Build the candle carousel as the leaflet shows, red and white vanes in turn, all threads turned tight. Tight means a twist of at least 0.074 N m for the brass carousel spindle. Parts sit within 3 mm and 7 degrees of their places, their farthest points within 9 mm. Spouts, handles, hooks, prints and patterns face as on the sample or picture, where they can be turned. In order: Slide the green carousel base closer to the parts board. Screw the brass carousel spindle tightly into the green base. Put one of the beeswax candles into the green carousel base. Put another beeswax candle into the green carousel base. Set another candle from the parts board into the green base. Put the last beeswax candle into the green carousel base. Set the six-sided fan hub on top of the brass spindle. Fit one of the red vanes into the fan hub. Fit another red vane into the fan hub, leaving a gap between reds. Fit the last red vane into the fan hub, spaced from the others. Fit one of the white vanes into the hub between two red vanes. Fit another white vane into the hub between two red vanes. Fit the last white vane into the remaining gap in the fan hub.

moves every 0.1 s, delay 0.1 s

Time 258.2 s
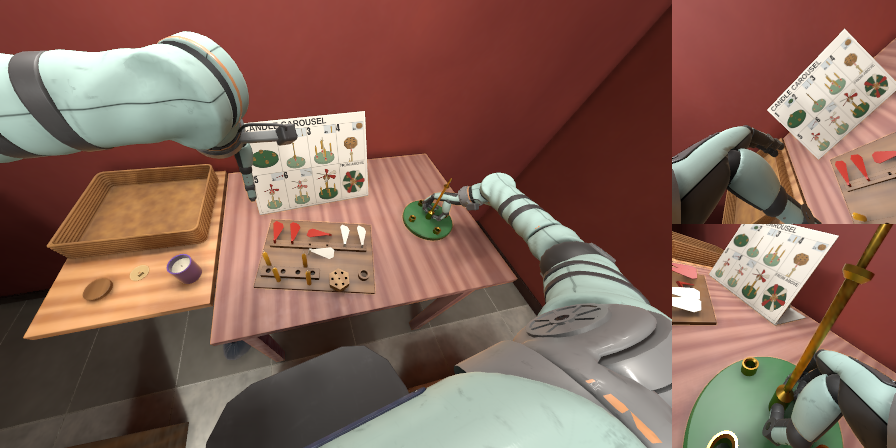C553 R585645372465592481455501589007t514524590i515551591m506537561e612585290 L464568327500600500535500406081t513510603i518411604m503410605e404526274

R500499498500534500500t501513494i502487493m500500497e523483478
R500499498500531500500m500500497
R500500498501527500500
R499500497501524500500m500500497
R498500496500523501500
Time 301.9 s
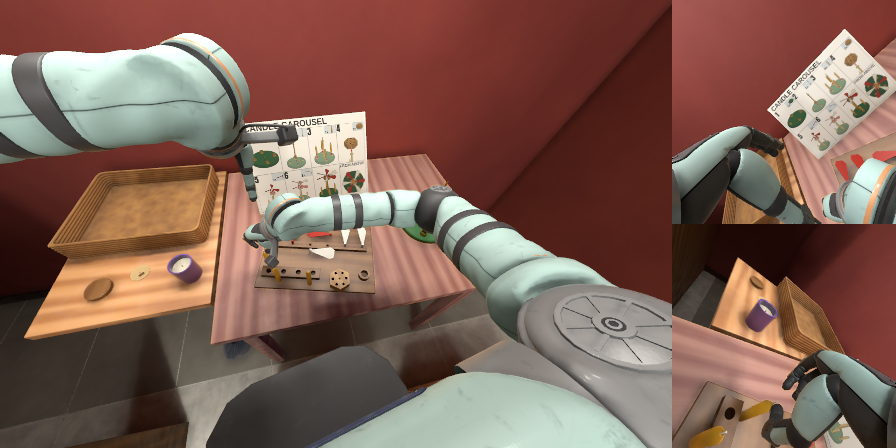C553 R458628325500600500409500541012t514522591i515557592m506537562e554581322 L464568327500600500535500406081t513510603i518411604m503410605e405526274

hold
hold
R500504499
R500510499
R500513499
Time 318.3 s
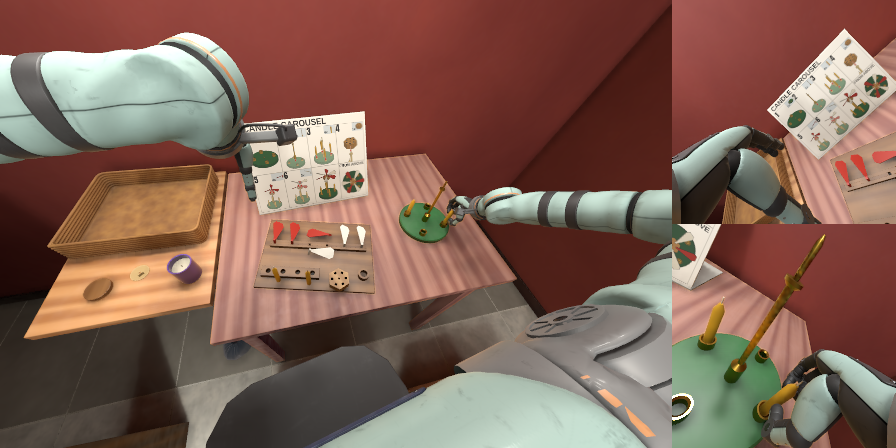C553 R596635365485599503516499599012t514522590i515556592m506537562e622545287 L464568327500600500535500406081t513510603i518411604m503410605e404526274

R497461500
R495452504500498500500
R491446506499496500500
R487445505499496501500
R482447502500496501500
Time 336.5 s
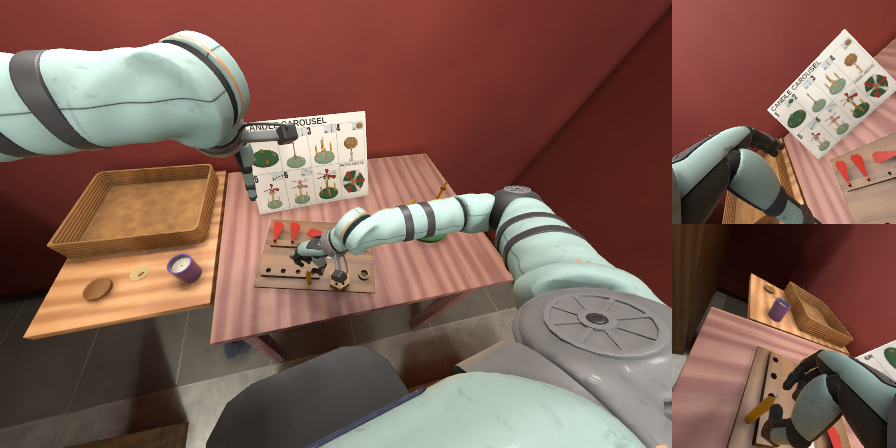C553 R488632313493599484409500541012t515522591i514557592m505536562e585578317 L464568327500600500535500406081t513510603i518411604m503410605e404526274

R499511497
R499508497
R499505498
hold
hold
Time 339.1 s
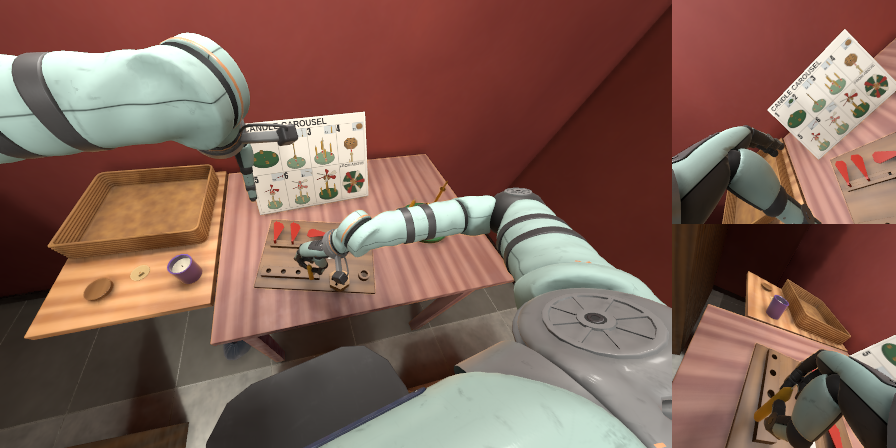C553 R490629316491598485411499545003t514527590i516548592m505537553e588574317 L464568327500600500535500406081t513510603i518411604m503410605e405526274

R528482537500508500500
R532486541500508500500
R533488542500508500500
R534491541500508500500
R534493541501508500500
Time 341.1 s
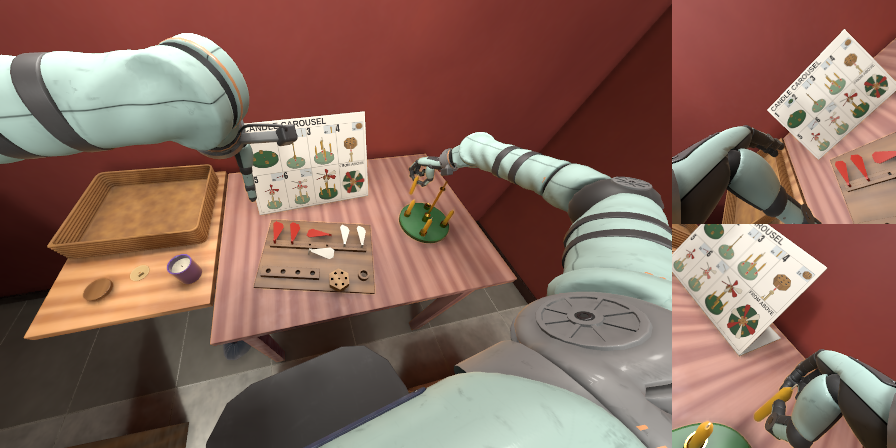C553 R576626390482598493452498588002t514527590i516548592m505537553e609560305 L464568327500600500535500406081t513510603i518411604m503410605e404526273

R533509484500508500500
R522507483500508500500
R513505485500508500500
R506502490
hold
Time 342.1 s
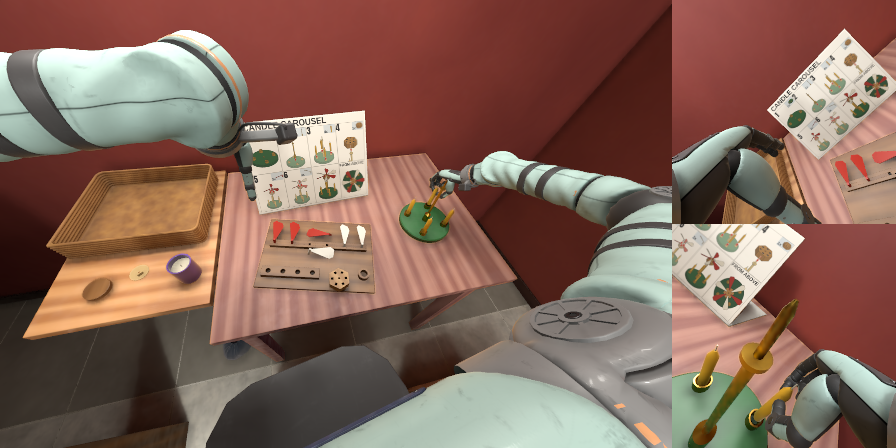C553 R587631384482598498465495594003t515527590i515548591m505538553e615557298 L464568327500600500535500406081t513510603i518411604m503410605e404526273

R499504499502500500500i503488493
R499505499t502512495
R499505498m500500499
R499506499
R500507499
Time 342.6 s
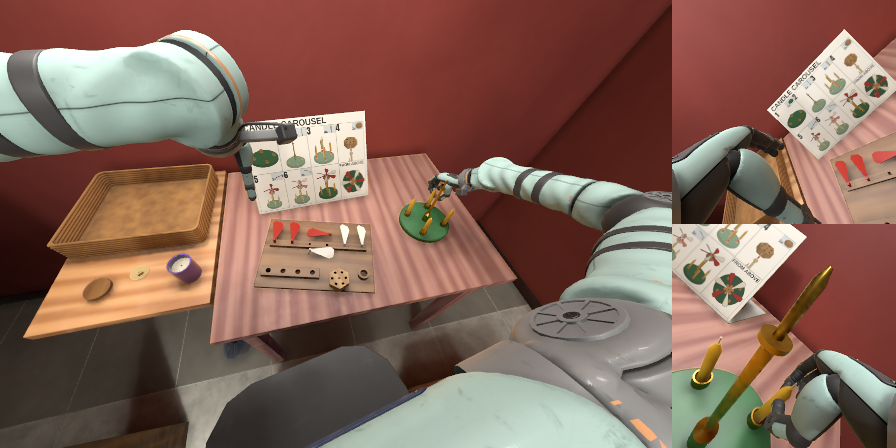C553 R587634385482598500465494593003t516527590i515548592m505538553e615560299 L464568327500600500535500406081t513510603i518411604m503410605e404526274

R500507499
R499507499
R499505499
hold
hold
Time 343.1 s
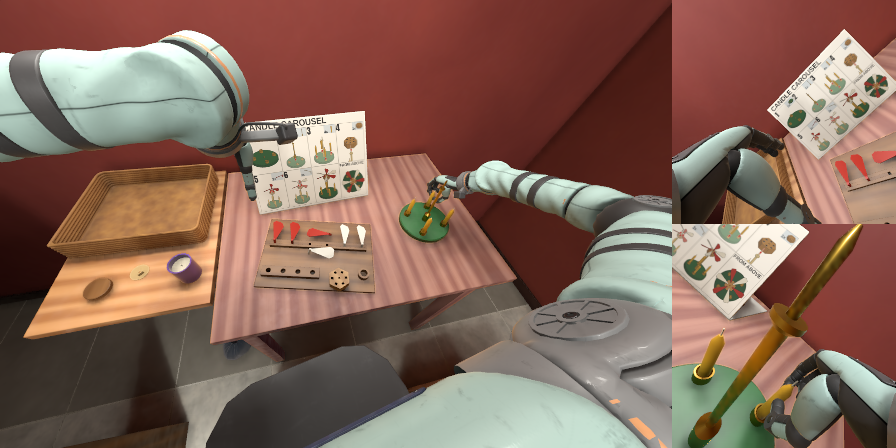C553 R587636385482598500465493593003t516527590i515547591m505538552e615562299 L464568327500600500535500406081t513510603i518411604m503410605e404526274

R500498499
hold
hold
R499499499t500513493
R499498499
hold
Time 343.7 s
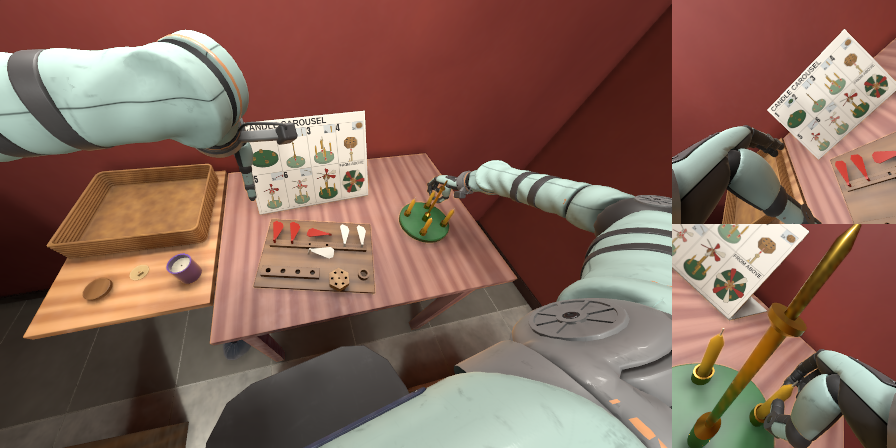C553 R587636385482598500465494593003t516527590i515547591m505538552e615561299 L464568327500600500535500406081t513510603i518411604m503410605e404526274

hold
hold
R500498498t501512494
R500499498t500506497i501494497
R499501498t500499500i500499500
Ri500501500
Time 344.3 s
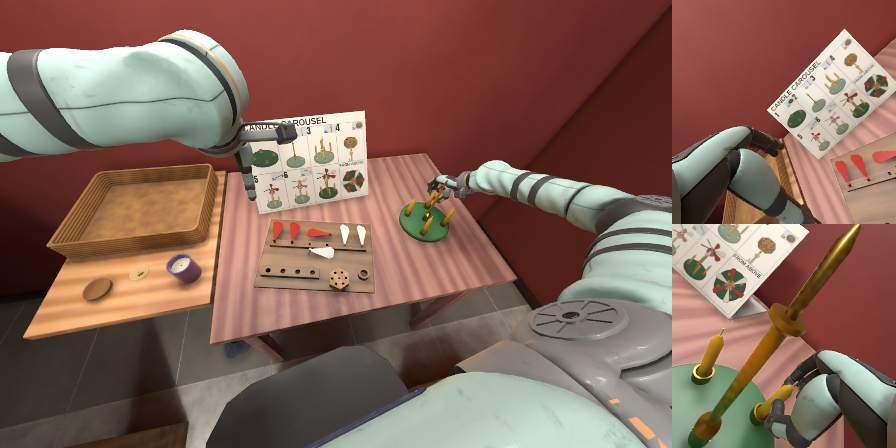C553 R587636384482598500465494593003t515527590i515547591m505538552e615562299 L464568327500600500535500406081t513510603i518411604m503410605e404526274

Rt500498500i500502500
Rt500498500i500503500
Rt500496501i499503500
Rt499494501i499507500m500499504
Rt499497500m500499505
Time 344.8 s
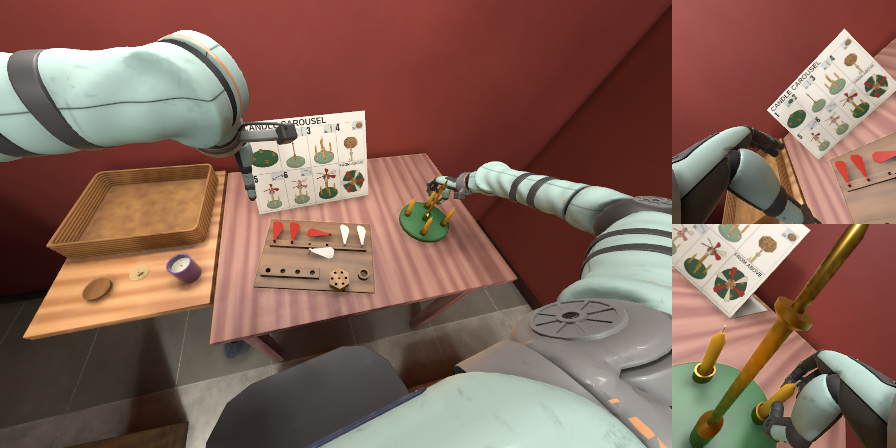C553 R587636384482598500465494593009t515523591i515551592m505538552e615562298 L464568327500600500535500406081t513510603i518411604m503410605e404526273

R499498499t499500500m500500505
Rm500500505
Rt500501500m500500505
R500497499m500499504
hold
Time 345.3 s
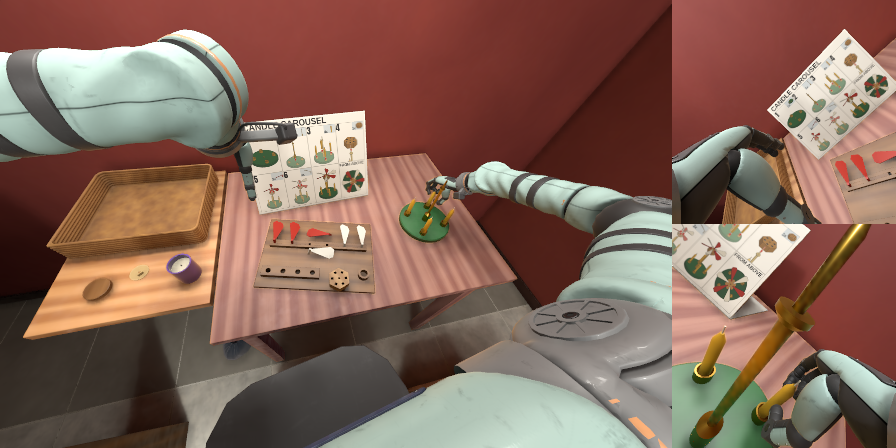C553 R587637384482598500465494593012t514522591i514556592m505537561e615562299 L464568327500600500535500406081t513510603i518411604m503410605e404526273

R499496498
R499492498
R499487499
R496481502
R492474506i500501500
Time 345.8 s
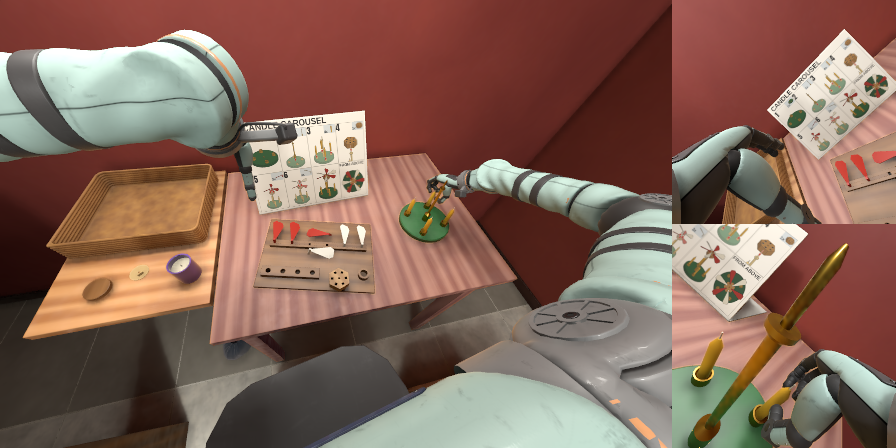C553 R587633384482598500465494593012t514522591i514556592m505536562e615559298 L464568327500600500535500406081t513510603i518411604m503410605e404526273

R480471511500496500500t499494500i499506500
R465473515500491499500t499489500i499512500
R454477509500488498500t499485504i499516505
R449482497500486498500t499485508i499515508
R449489483500484498500
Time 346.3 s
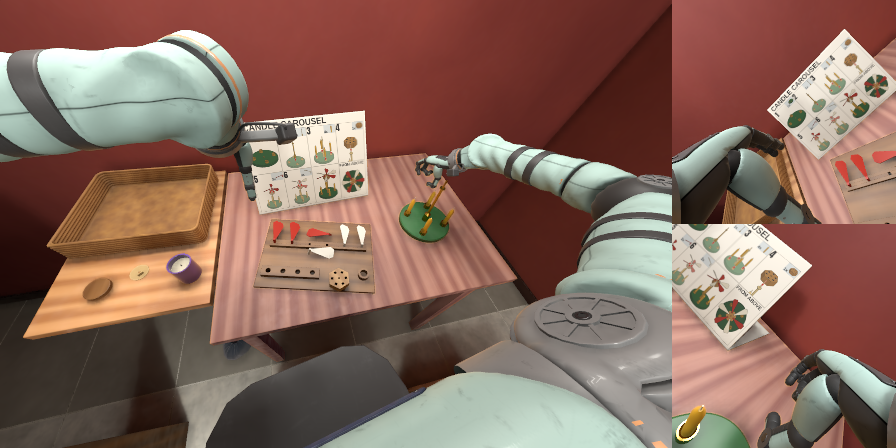C553 R570620390484599497452495588031t513509593i513571595m505536562e610556305 L464568327500600500535500406081t513510603i518411604m503410605e404526273

R452494473501484498500e496494505
R456498465501484498500
R459502461501484499500
R461505459501484499500
R463506457500484498500
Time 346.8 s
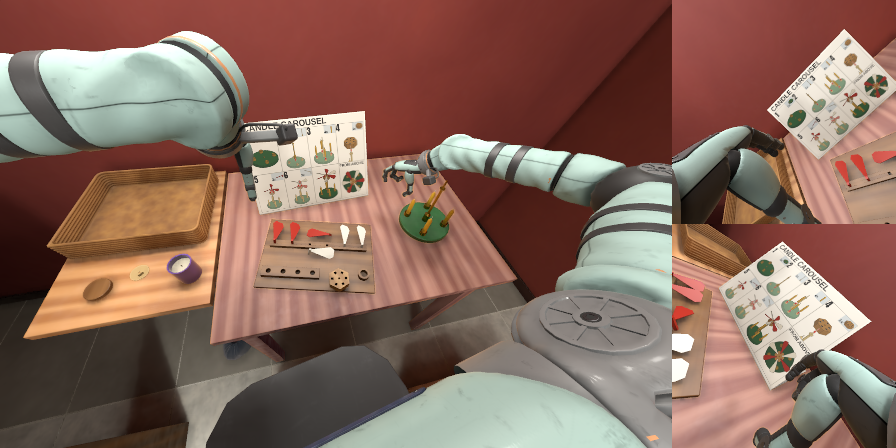C553 R546620374489599495428496569042t513502599i513577600m505536562e610553305 L464568327500600500535500406081t513510603i518411604m503410605e404526274

R466508455501484498500
R467509454501484499500
R468510453501484499500
R469511453501484499500
R471512453501484499500
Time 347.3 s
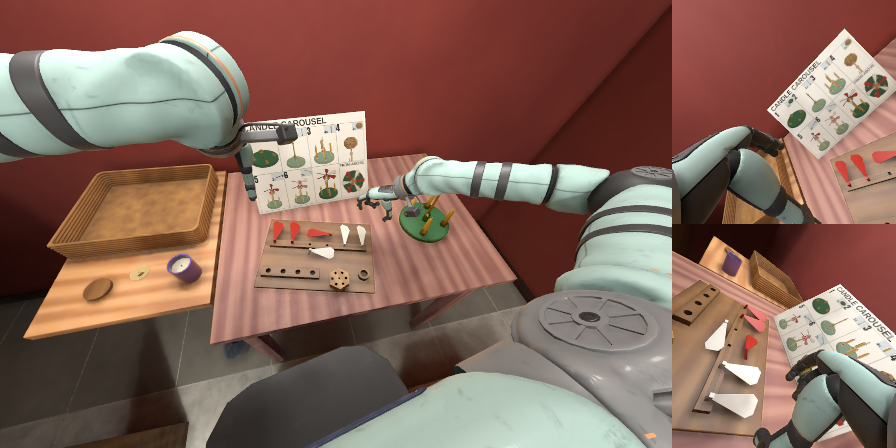C553 R528625350495600496411497545042t513502599i513577600m505536562e609556306 L464568327500600500535500406081t513510603i518411604m503410605e404526274

R472513453501484498500
R472515452501484498500
R473515452501484499500
R477515456501484499500
R481515463502484499500
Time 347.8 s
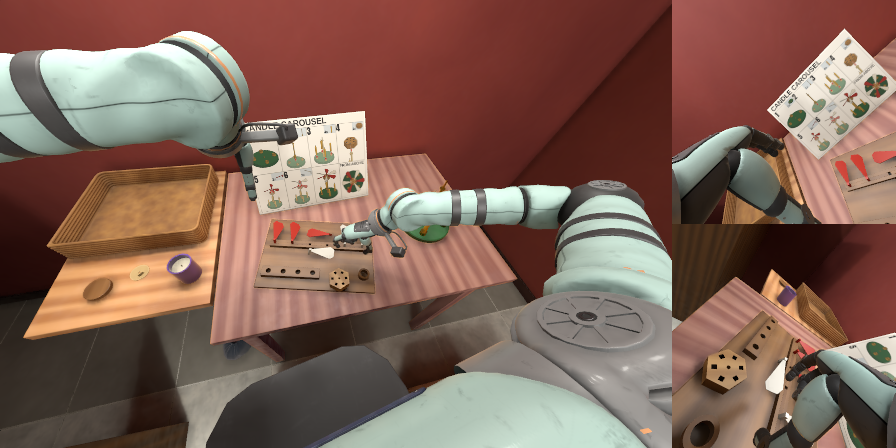C553 R514634324499600497401499516042t513502599i513577600m505536562e604567309 L464568327500600500535500406081t513510603i518411604m503410605e404526274

R486513472502485500500
R491511481501487500500
R495507489501491500500
hold
R499499499500499500500
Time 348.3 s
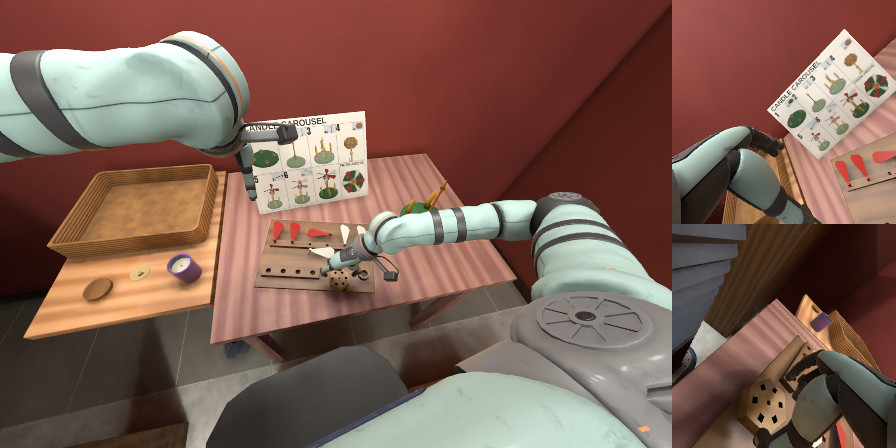C553 R509640313499600500400499493042t513502599i513577600m505536562e600572310 L464568327500600500535500406081t513510603i518411604m503410605e404526274

hold
hold
R500502499
R500507499500500499500
R500510498
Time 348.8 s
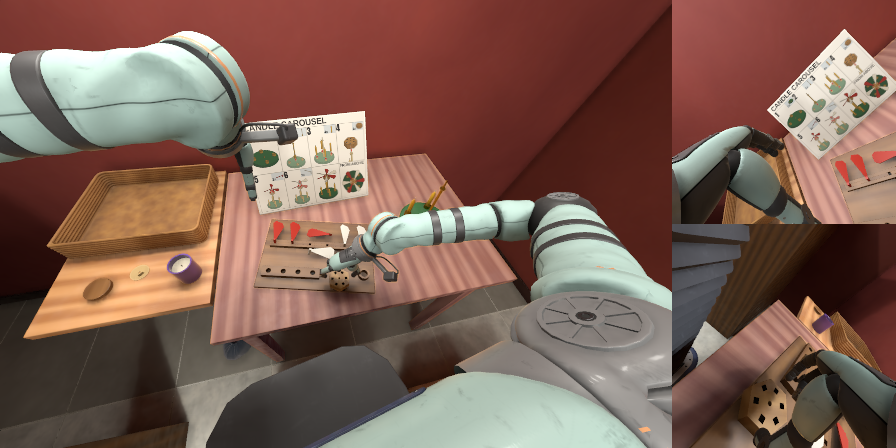C553 R509642314500600500400500493042t513502599i513577600m505536562e600573310 L464568327500600500535500406081t513510603i518411604m503410605e404526274

R499511498
R499510499
R500507499
R500504499
hold
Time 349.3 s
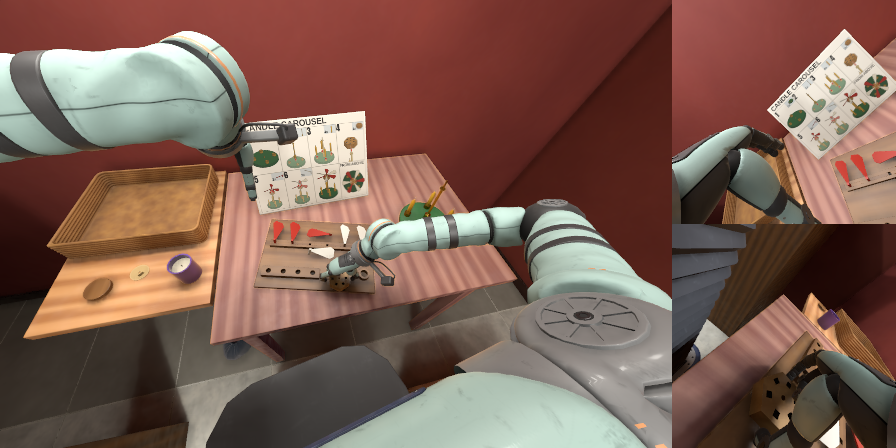C553 R509647314500600500400500493042t513502599i513577600m505536562e599576310 L464568327500600500535500406081t513510603i518411604m503410605e404526274

hold
Rt500503497i500496496
Rt500505494i500495494
Rt500505494i500495494
Rt500504495i500496495
Rt500504496i500495497
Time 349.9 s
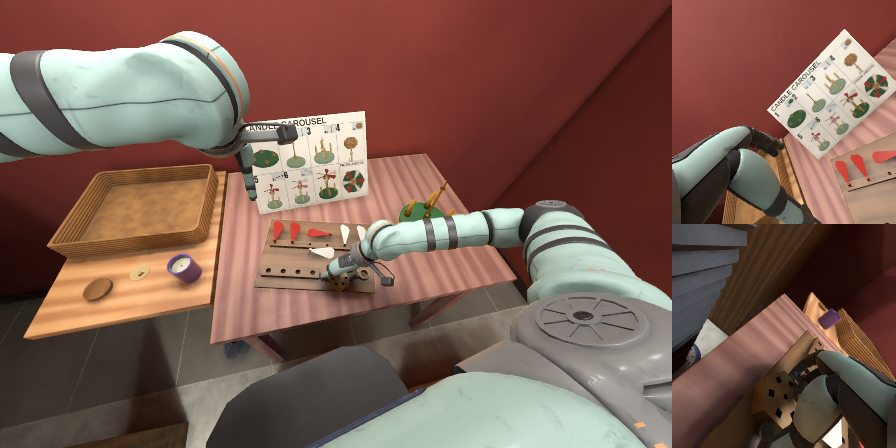C553 R508648314500600500400500493034t513507593i513571594m505536562e599576310 L464568327500600500535500406081t513510603i518411604m503410605e404526274

Rt500502499i500499500
Rt500504500i501497501m500500499
Rt500506500i501493500m500500497
Rt500508499i501491499
Rm500500497
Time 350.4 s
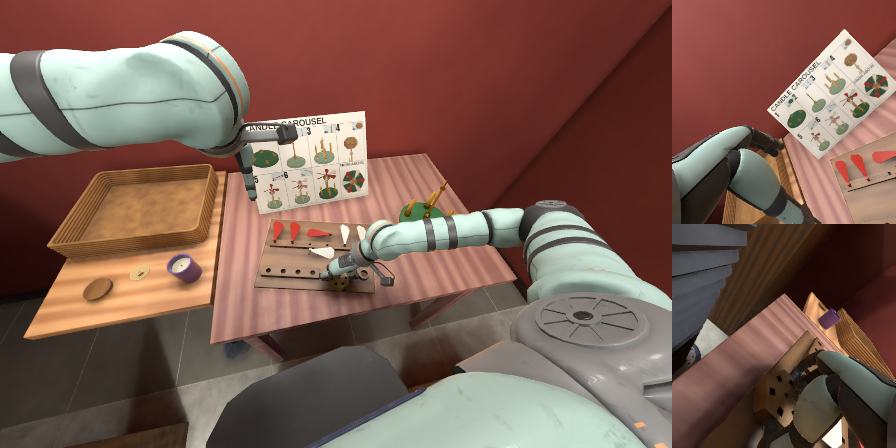C553 R508648314500600500400500493032t513509592i513570593m505536560e599576310 L464568327500600500535500406081t513510603i518411604m503410605e404526274

Rm500500497
hold
Rm500500497
R500497499
R500490499
R501482500500501500500m500500498
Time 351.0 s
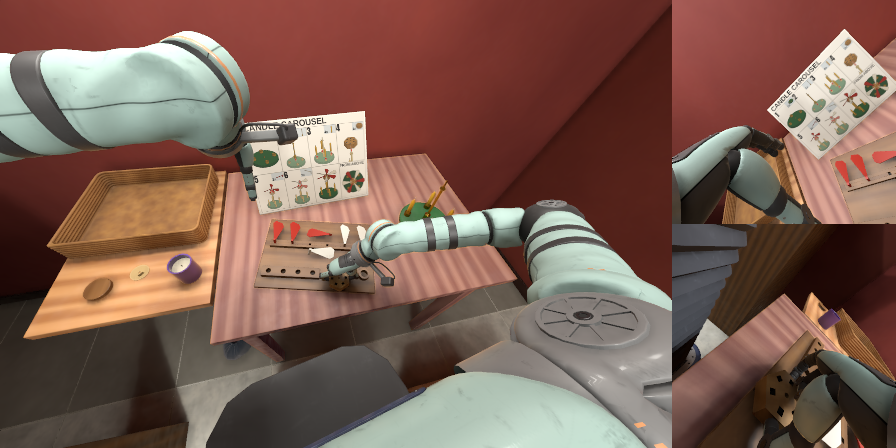C553 R508646314500600500400500493031t513509592i513570593m505536555e599575310 L464568327500600500535500406081t513510603i518411604m503410605e404526274

R507474504500506500500
R514469509500511500500
R522467515500513501500m500501499
R528468520500513501500
R531469522500513500500
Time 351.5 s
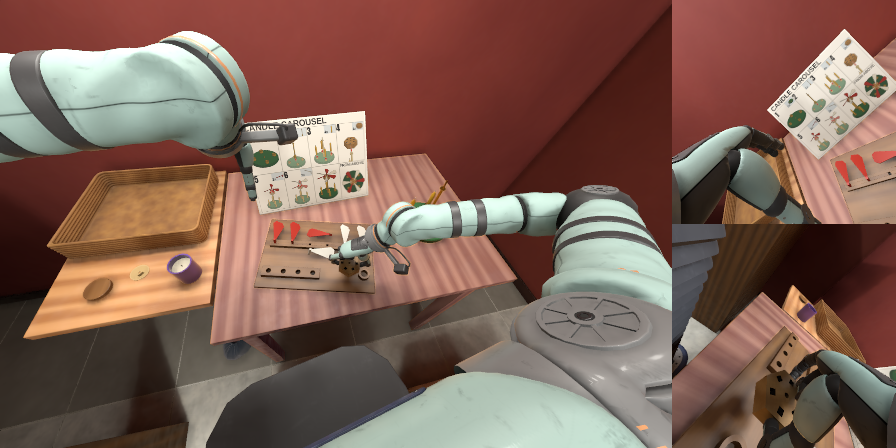C553 R518630321499600500401499511031t513509592i513570593m505537553e608561306 L464568327500600500535500406081t513510603i518411604m503410605e404526274

R532470523500513500500
R533472524500513500500
R534474525500513500500
R534474525500513500500
R534475525500513500500
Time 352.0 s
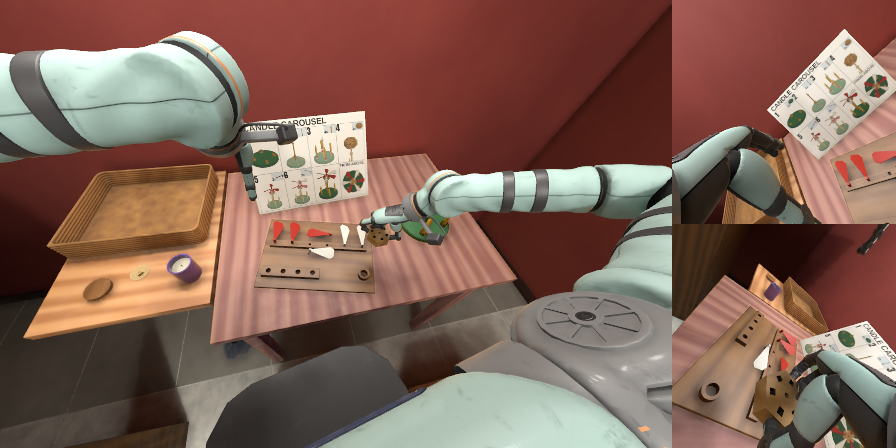C553 R536616335499600500407499536031t513510592i513570593m505537553e617542296 L464568327500600500535500406081t513510603i518411604m503410605e404526274

R535476526500513500500
R535477526500513500500
R536478525500513500500
R536478525500513500500
R536479526500513500500
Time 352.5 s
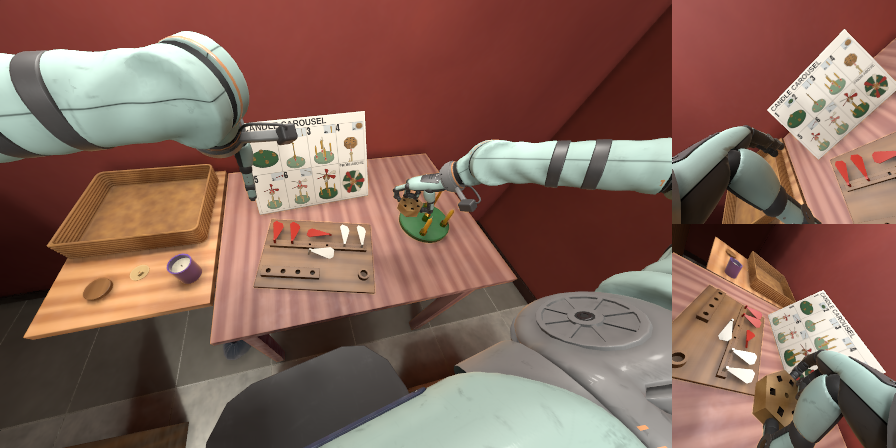C553 R556604350498600500418498558031t513510592i513570593m505537553e620530287 L464568327500600500535500406081t513510603i518411604m503410605e404526274

R537481527501513500500
R538483527501514500500
R537486526500514500500
R534490524500513500500
R529496520501513500500
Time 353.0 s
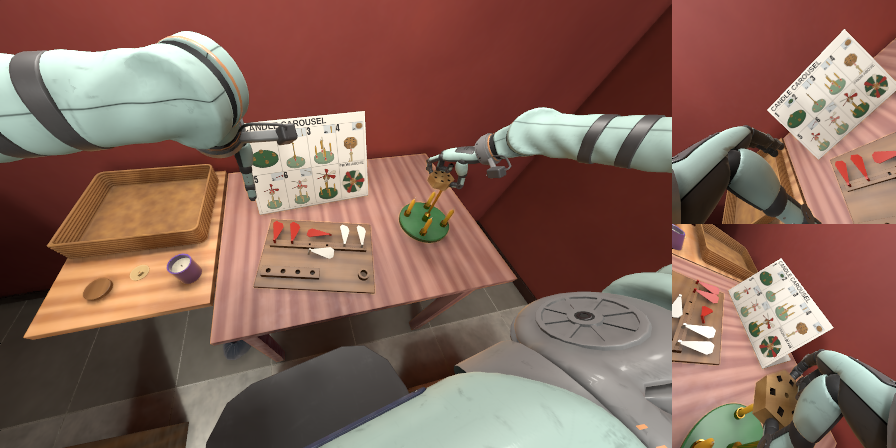C553 R576596365497600500435498576031t513510592i513570593m505537553e620527285 L464568327500600500535500406081t513510603i518411604m503410605e404526274

R519503513501513500500
R510507507501512499500
R504505502500507499500
hold
hold
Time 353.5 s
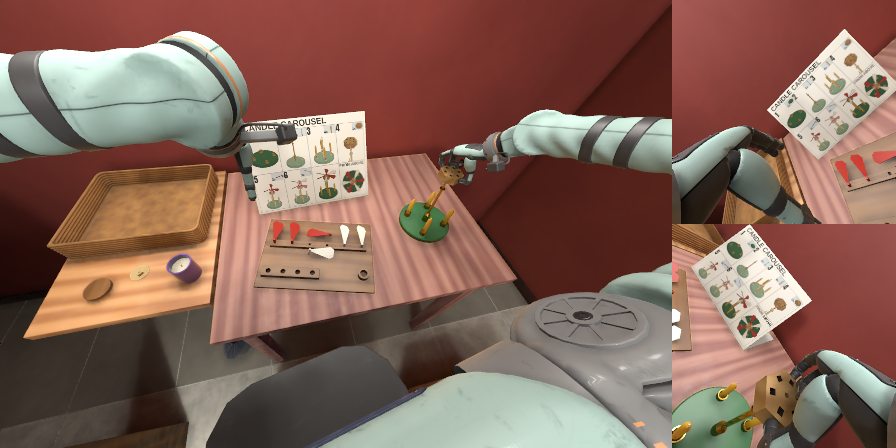C553 R582599369497600501449498586031t513510592i513570593m505537553e620529286 L464568327500600500535500406081t513510603i518411604m503410605e404526274

hold
R499500499
R499502499
R500504498
R500504498
R499505499
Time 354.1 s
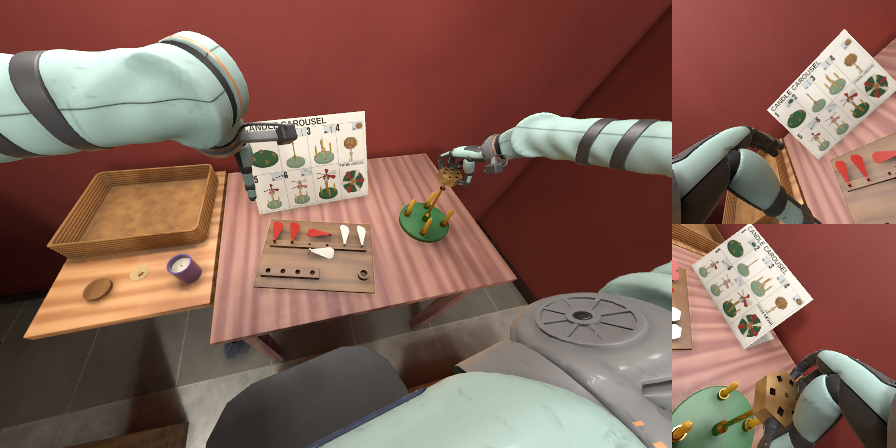C553 R582601369497600501448498586031t513510592i513570593m505537553e620529286 L464568327500600500535500406081t513510603i518411604m503410605e404526274

R499507499
R499509498
R499509498
R500508499
R500507498
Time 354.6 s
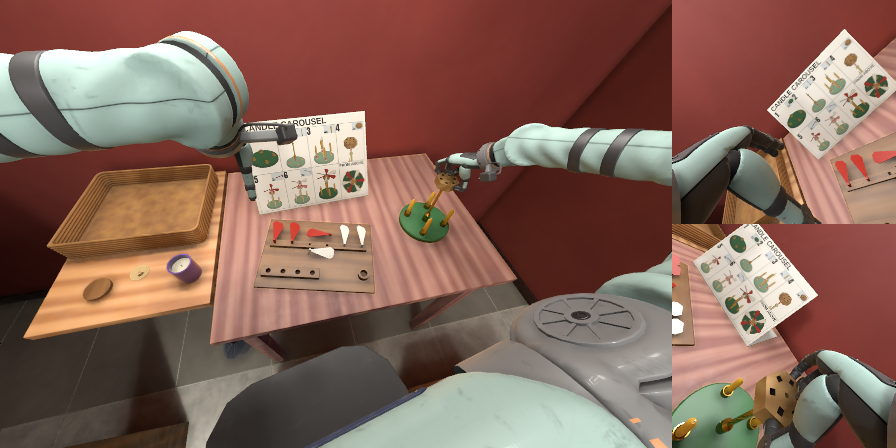C553 R582606369497600501448498586031t513510592i513570593m505537553e620532288 L464568327500600500535500406081t513510603i518411604m503410605e404526274

R499504498
R499502498
hold
R500499499
hold
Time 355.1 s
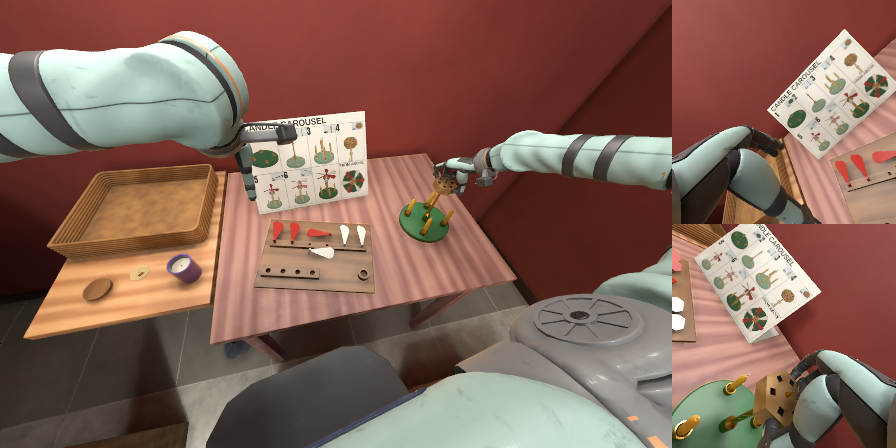C553 R582609369497600501448498586031t513510592i513570593m505537553e620533288 L464568327500600500535500406081t513510603i518411604m503410605e404526274

hold
Rt501505500i501494498
Rt500502500i500498500
Rt500499501i500500501
Rt502499501i500501502
Rt501498502i500502503
Rt500498503i500502504
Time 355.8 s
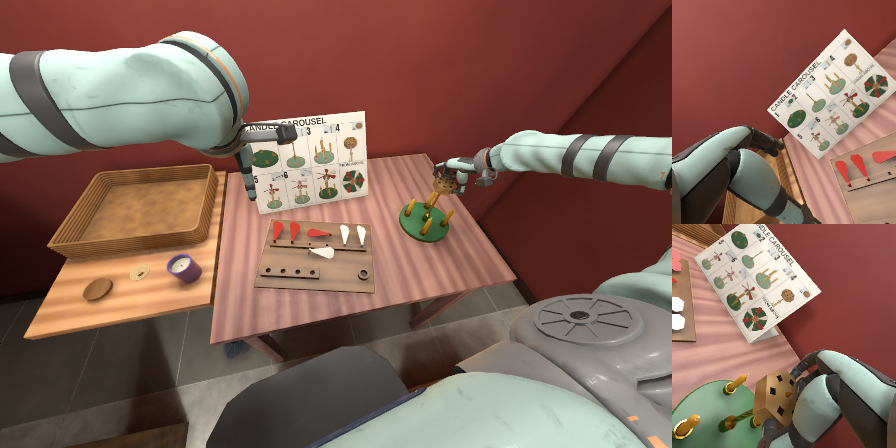C553 R582609369497600501448498586034t514508592i513572594m505537553e620533288 L464568327500600500535500406081t513510603i518411604m503410605e404526274

Rt498495506i500504506m500500501
Rm500499505
Rt499496504i500502502m500500505
Rm500500505
Rm500500505
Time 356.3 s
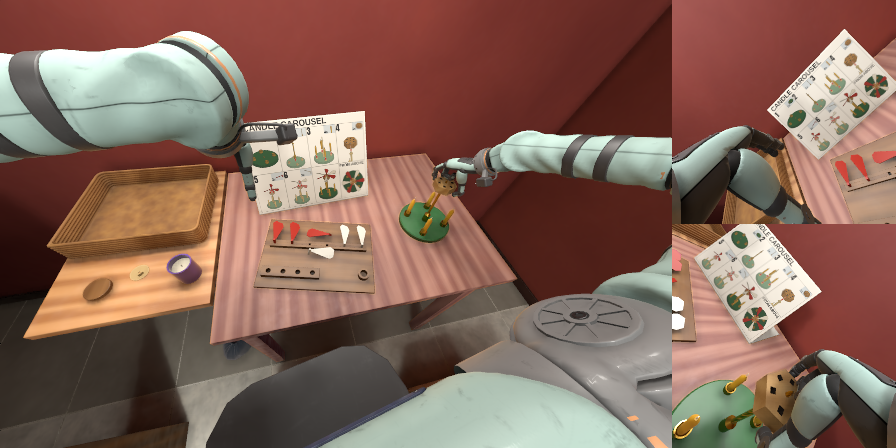C553 R582609369497600501448498586042t512502599i512576600m505537558e620533288 L464568327500600500535500406081t513510603i518411604m503410605e404526274

R499497498
hold
R499497499
R499495499
R499490499
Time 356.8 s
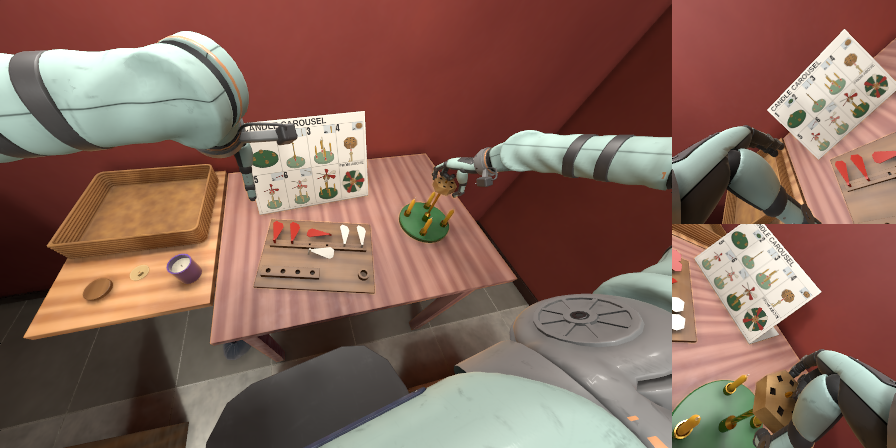C553 R582608369497600501448498586042t512502600i512577600m505537562e620533288 L464568327500600500535500406081t513510603i518411604m503410605e404526274

R498485498
R492480497
R482477495500501499500t500502497i500498497
R467487492501505497500t500507492i500492491
R454500489502509495500t501511491i501489492
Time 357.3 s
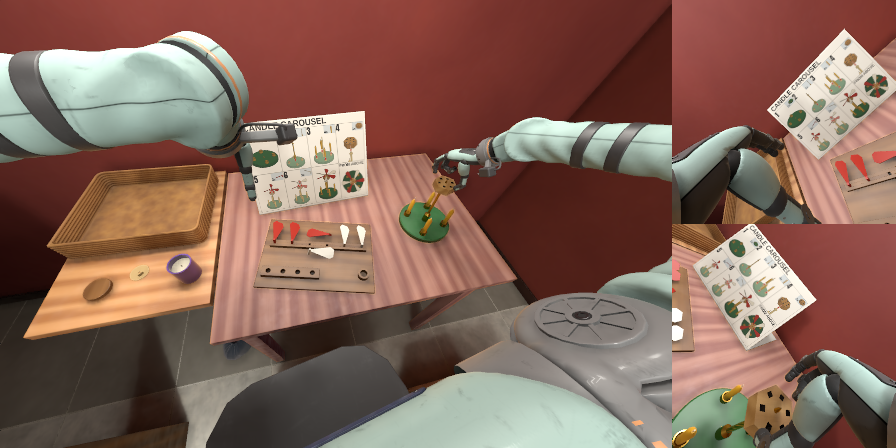C553 R576600368499600501450498587040t512503598i513575598m505537562e620530287 L464568327500600500535500406081t513510603i518411604m503410605e404526274

R448508488502511495500t501511494i501489495
R448512489503512494500t501510497i501490498e488524529
R450515490503512494500t501512499i501489500e483531535
R450516490503512494500i501495500e475538539
R452517489502513494500i501495500e468539540
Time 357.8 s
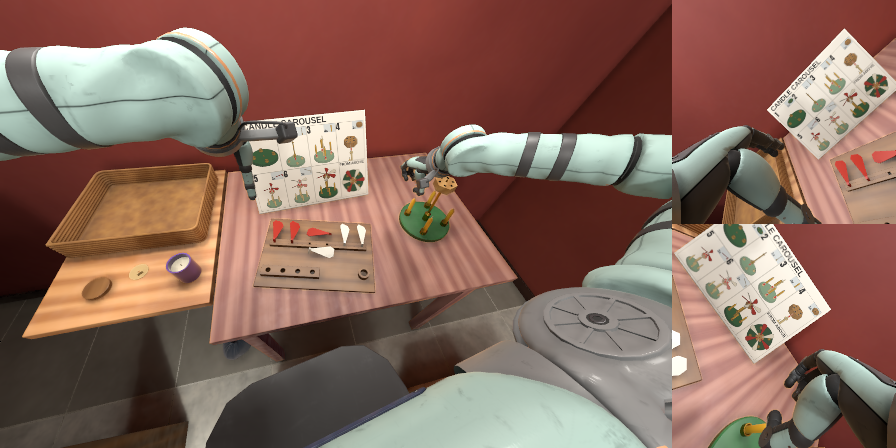C553 R550607362510599504468499595014t514520590i514557592m505537562e612544303 L464568327500600500535500406081t513510603i518411604m503410605e404525273

R452520488501513493500t501503500e458539541
R452520489501513493500t499494500i500496499
R453521490501512493500t500496500i500499500
R454523489501512493500t500501500
R454525489501512493500t500502499i500499499
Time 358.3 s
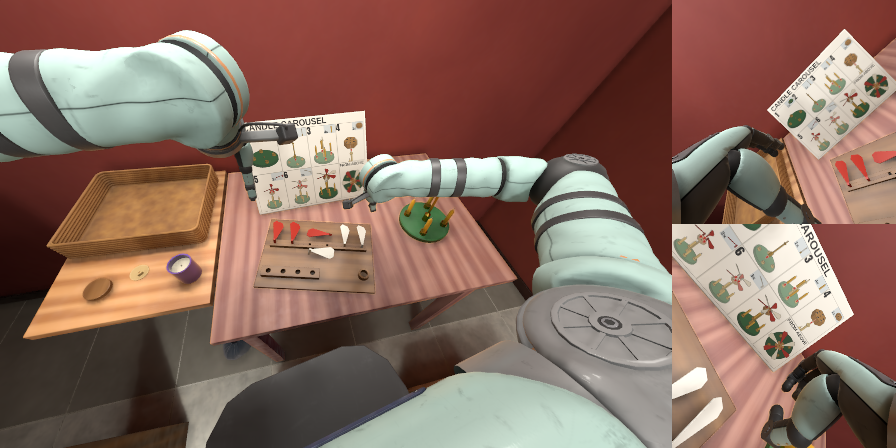C553 R524619357523597502492500600012t514520591i515554591m505537562e585564321 L464568327500600500535500406081t513510603i518411604m503410605e404526274

R455527489500512493500t500501500i500500501
R458528489500512493500i500499500
R465527490500512493500t500503499i500498499
R473526492499511493500t501502500i500501500
R484522495499511494500t500501500i500499500
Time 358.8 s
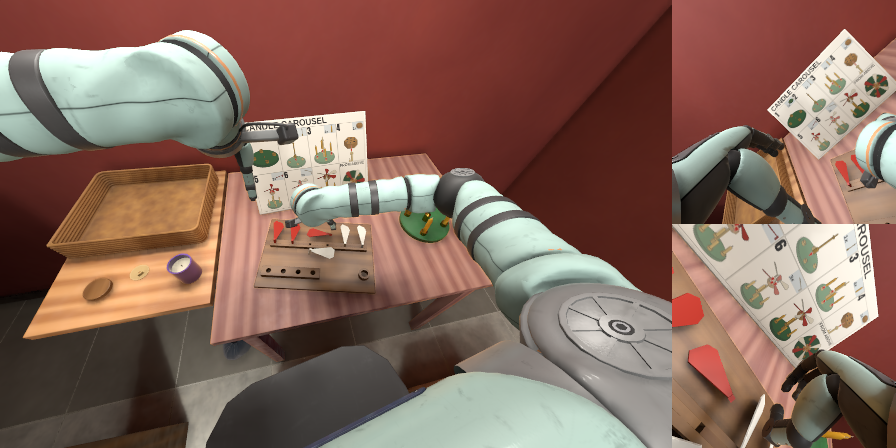C553 R503634352537593494515500599008t514524590i515552591m505537562e554576324 L465568327500600500535500406081t513510603i518411604m503410605e405525274

R493516496499510495500t501501501i500501501
R498508497499506498500t500501500
Rt500501500
R501499499500500500500
hold
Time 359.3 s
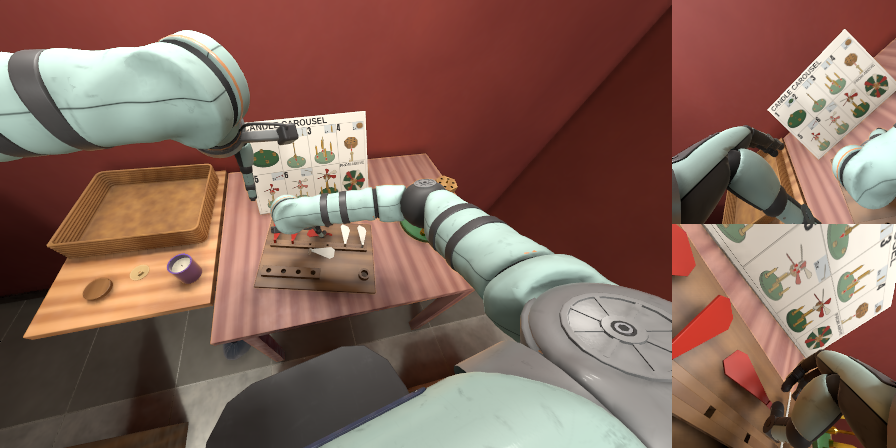C553 R500641350541590488527501596007t515525590i515553592m505537562e547579323 L465568327500600500535500406081t513510603i518411604m503410605e405525274

R500498499
R500498499
R502503499
R504508498
R505509498
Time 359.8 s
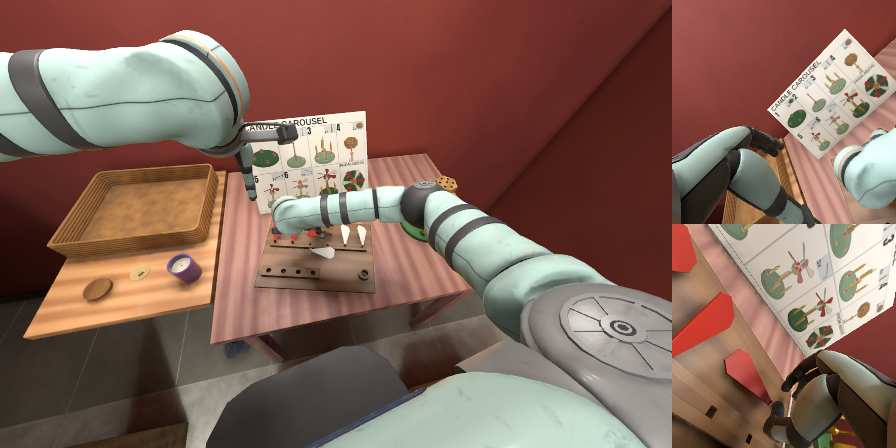C553 R501643350541590488526501596007t515525590i515553592m505537562e547580322 L465568327500600500535500406081t513510603i518411604m503410605e405525274

R505508498
R504506498
R503504498
hold
R501499499
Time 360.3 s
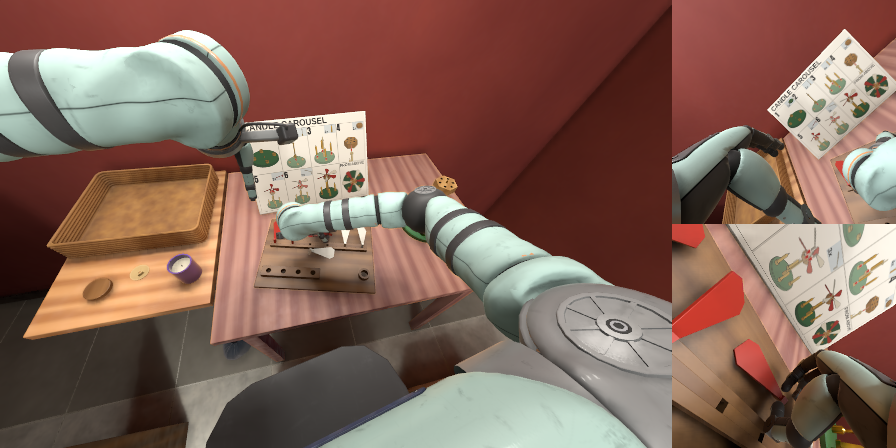C553 R502647350541590488526501596007t515525590i515553592m505537562e548582322 L464568327500600500535500406081t513510603i518411604m503410605e405525274

Rt500502500i500497500
Rt500504500i500495500
Rt500504500i500495500
Rt500503500i501495500
Ri501495500
Rt500502500i500499500
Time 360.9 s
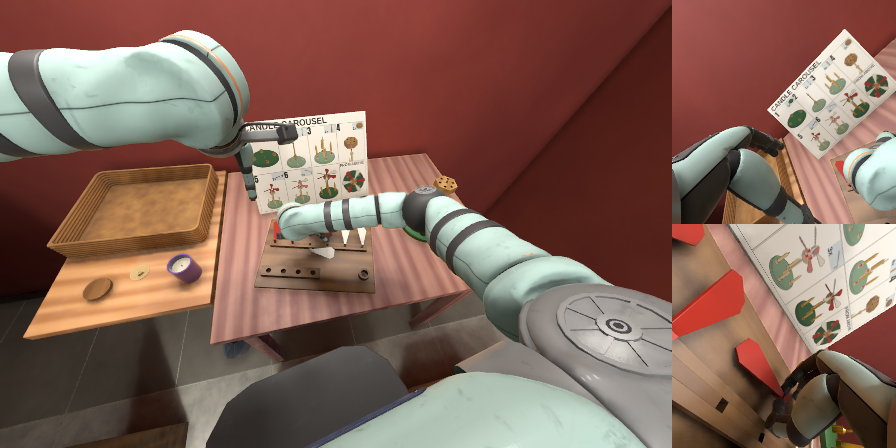C553 R502647350541590488526501596001t515529591i515548592m505537562e548582322 L465568327500600500535500406081t513510603i518411604m503410605e405525274

Rt500499499i500499499
Rt500501498i500497498
Rt501503498i501495497m500500497
Rt501506498i501494497
hold
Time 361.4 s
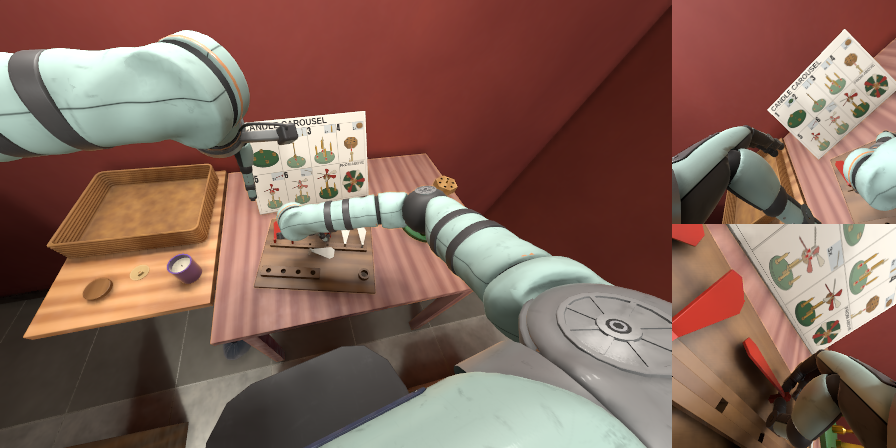C553 R502647350541590488526501596000t515530589i516545591m506537560e548582322 L465568327500600500535500406081t513510603i518411604m503410605e405525274

Ri501495498m500500497
hold
Rt500505498i501494497m500500497
Rt500506498m500500497
R500497499
